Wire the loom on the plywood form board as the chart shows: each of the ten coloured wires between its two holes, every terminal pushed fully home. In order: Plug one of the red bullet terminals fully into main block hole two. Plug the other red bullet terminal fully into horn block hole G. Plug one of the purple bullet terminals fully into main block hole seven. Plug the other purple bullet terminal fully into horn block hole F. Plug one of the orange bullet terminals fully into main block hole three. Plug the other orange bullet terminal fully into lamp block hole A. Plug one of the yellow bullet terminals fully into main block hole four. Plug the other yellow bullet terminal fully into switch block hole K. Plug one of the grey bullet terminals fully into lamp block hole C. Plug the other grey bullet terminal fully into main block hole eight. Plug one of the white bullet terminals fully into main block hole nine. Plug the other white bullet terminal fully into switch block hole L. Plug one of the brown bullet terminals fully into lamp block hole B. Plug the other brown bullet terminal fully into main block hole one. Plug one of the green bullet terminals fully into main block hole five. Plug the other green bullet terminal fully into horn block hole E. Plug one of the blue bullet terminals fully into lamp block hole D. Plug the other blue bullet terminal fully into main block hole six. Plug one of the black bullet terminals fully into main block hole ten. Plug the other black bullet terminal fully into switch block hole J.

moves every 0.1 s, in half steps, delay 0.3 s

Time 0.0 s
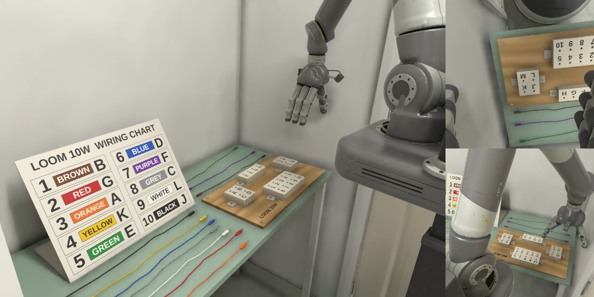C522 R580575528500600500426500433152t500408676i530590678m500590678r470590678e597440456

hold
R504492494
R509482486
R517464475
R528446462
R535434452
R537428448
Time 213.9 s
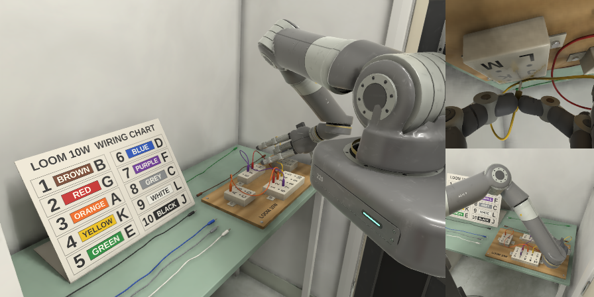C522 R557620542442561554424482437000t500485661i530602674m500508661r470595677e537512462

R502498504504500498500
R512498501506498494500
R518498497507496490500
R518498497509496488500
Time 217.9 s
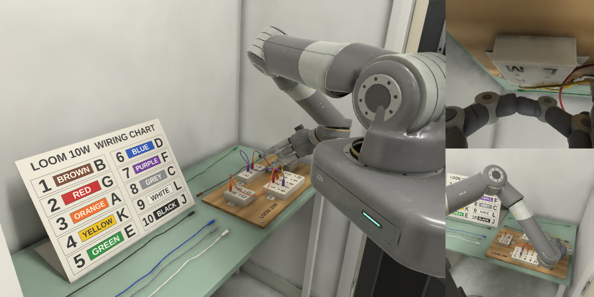C522 R560621542449561561428508432000t500487660i530602674m500504658r470595677e531516460

hold
hold
hold
hold
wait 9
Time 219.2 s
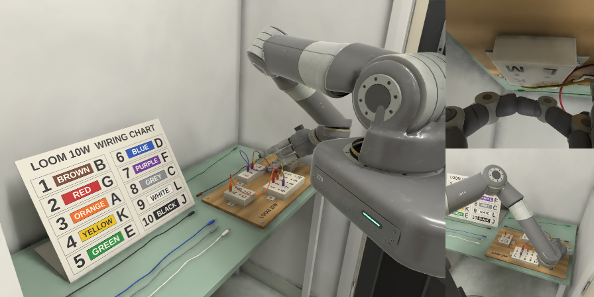C522 R560621542449561561428508432000t500487660i530602674m500504658r470595677e531516460

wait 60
R494494494t500512491i500507495m500487492r500503498
R491490487t500505495i500508495m500497497r500514492
R489486485t500497497i500518488m500508501r500524485
R489486487t500494498i500521484m500512502
R489486489i500515488r500515490
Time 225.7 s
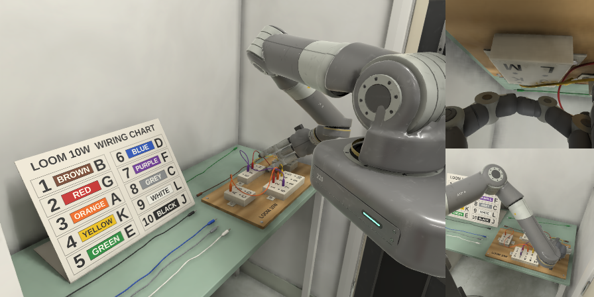C522 R559620541449561561428508432000t500487660i530603673m500505658r470598674e530515459

R491486489r500509493
R491486487498498498500r500507495
R491486487498492498500i500505496
R491486489494482496500t500499500
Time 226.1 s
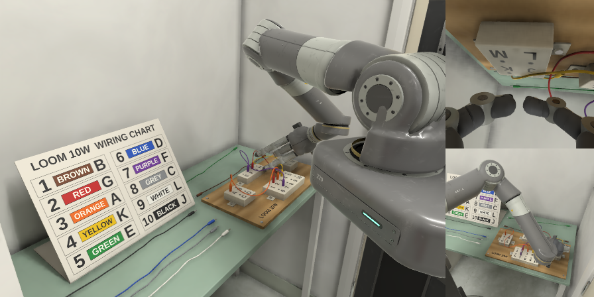C522 R557617538449561561427508432010t500482658i530619662m500516660r470621660e527511457

R493484490492472492500i500505496
R491484489490466491500i500503497
R491484489491466489500
R493486490493466490500i500502498
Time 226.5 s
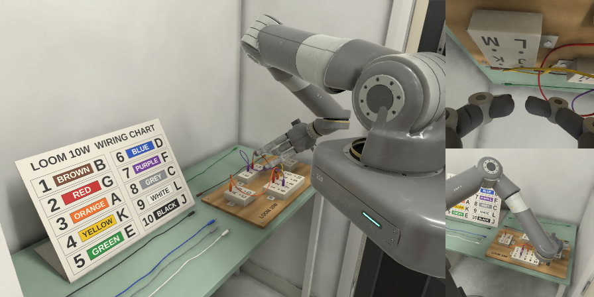C522 R555614535445565552437508423012t500481658i530623659m500517660r470625657e527509457

R491484489493466490500
R493484490493466488500i500504496e502508502
R493484490495466488500e498508500
R493484490497466488500
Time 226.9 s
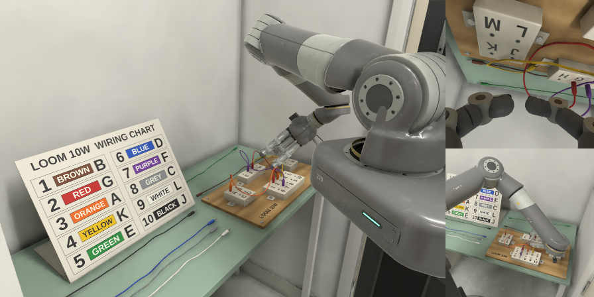C522 R553611532439572533460507409012t500481658i530622659m500517660r470625657e529509458

R492482492497466488500i500505495
R492482492497466488500
R492482492497466488500i500505496
R490484491499466486500
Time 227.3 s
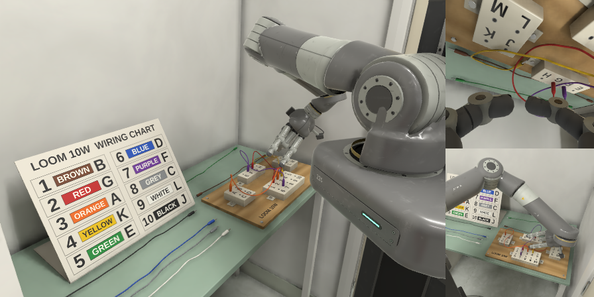C522 R551607530441579514485507401012t500481658i530622660m500517660r470625657e528510458

R492482492501466486500i500502498
R492482492501466488500
R494482492501466488500
R492482494503466486500
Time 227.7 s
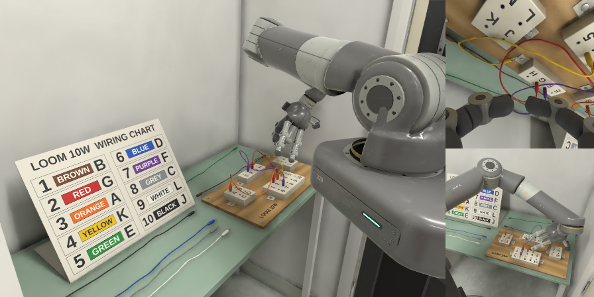C522 R550603527448585499512506401012t500481658i530625656m500517660r470625657e527510457

R492482494503466486500e478512491
R492482494505468488500
R494482494505468488500
R494480494505466488500
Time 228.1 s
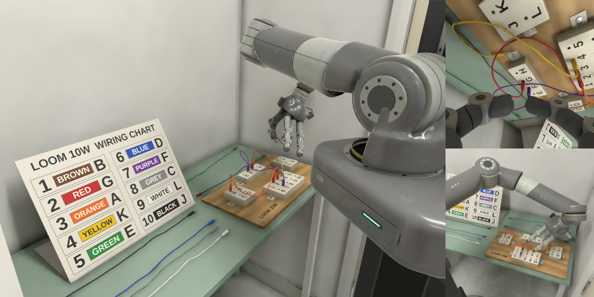C522 R549600526458590488538505408012t500481658i530625656m500517660r470625657e523511455

R494480494507466488500
R494480496509466488500
R494480496509466488500
R494480496509466490500
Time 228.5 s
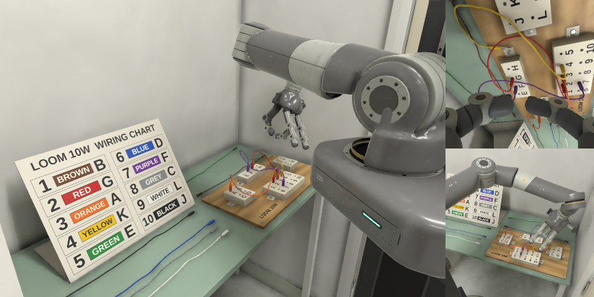C522 R548595524470594483561505421012t500481658i530625656m500517660r470625657e518512453

R496480496509466490500
R496480498509466490500
R494480498510466493500
R496480498510468493500e469518476
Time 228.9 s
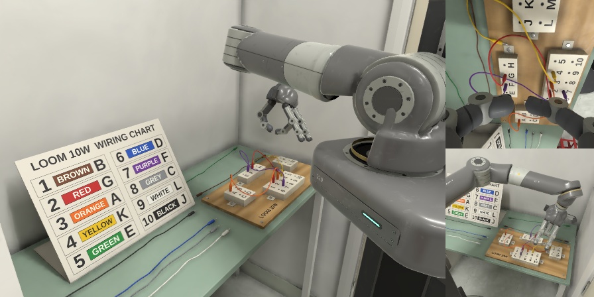C522 R547591523482597483580504440012t500481658i530625656m500517660r470625657e512514449

R498480500512468493500e469520476
R498480500512466495500e473518478
R500480502512466495500
R500480504512466497500
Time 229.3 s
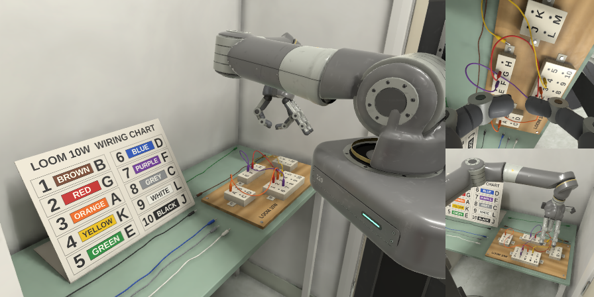C522 R546587523492599489593504462012t500481658i530625656m500517660r470625657e506517444

R500482506512466497500
R503490510512466497500
R505498514512466499500
R507508512514466501500
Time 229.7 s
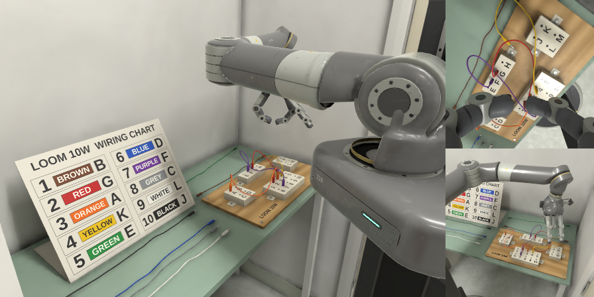C522 R546582524497600497599503489012t500481658i530625656m500517660r470625657e502520440

R505514510514468501500
R504518508514468501500e494536494
R504520506514466503500e496538494
R504520504514466503500
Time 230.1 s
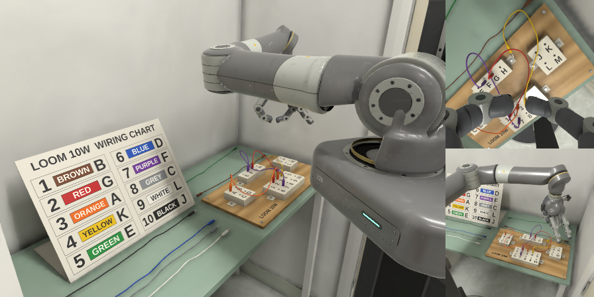C522 R547584527497600506599503515012t500481658i530625656m500517660r470625657e500525439

R504518506514466503500
R502522504512466505500
R502522504512466507500
R504520502512466507500
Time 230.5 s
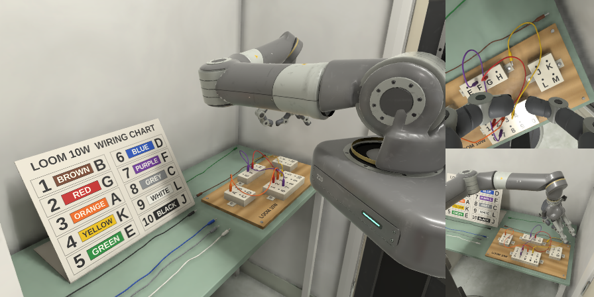C522 R548588529492599514591501541012t500481658i530625656m500517660r470625657e499533437

R504520502512468507500
R502520502512468509500
R502520502510468509500
R502520502508474508500
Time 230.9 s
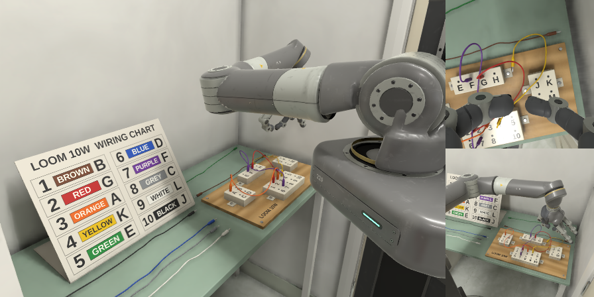C522 R548592530483597520578501563012t500481658i530625656m500517660r470625657e501536438

R500520502506482506500e512518507
R502520502504490502500e508520502
R502520500
R500520500
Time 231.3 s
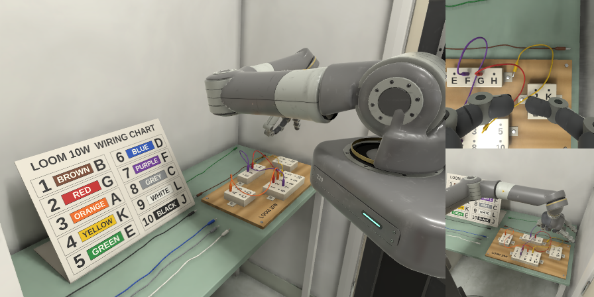C522 R548597531473594521563501577012t500481658i530625656m500517660r470625657e503539440

R500520500
R500522500
R500522500
R500520500
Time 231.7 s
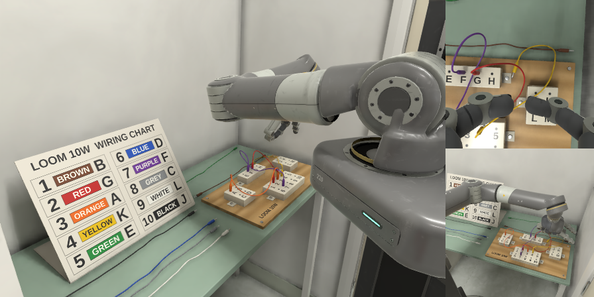C522 R548601531473594521562500578012t500481658i530625656m500517660r470625657e504542440

R500520500
R502520500
R502520500
R500520500
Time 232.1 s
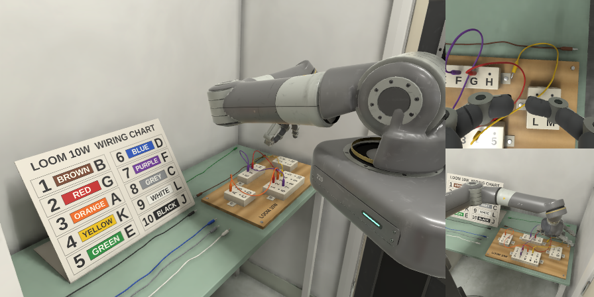C522 R548606531473594521562500578012t500481658i530625656m500517660r470625657e505545440

R500518500
R500512500
hold
hold
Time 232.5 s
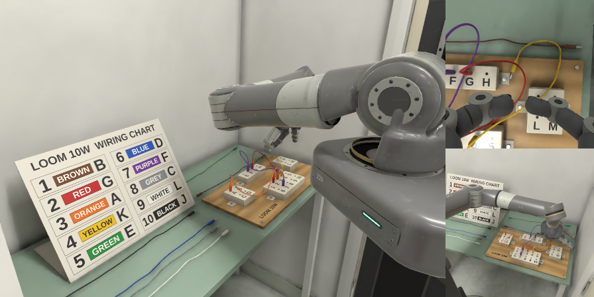C522 R548611531473594521562500578012t500481658i530625656m500517660r470625657e505547439

hold
R494498504498502496500
R487498509494506492500
R479498515491510483500
R473498520487514479500
